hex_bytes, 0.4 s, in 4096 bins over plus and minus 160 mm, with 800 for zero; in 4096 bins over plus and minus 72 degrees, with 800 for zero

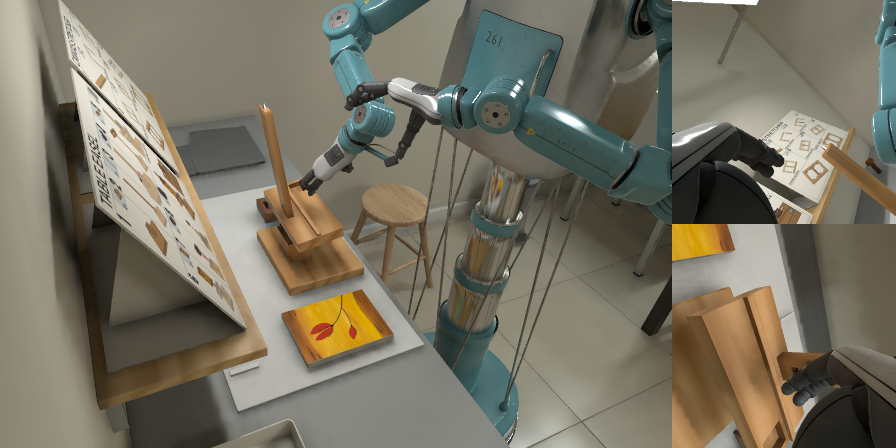R 17 651 1043, 0 77 63, -85 33 -40, 90, tips 15 -6 124, 21 100 125, 4 99 125. L 92 403 821, -50 82 28, 71 57 -41, 96, tips 15 12 123, 21 -106 124, 4 -106 125. Camera 895, 3 60 80, 100 -5 0

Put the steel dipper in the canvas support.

40C79FAA673688185F0A4800800800800800800800800800800800800800800800000800800800800800800800800800
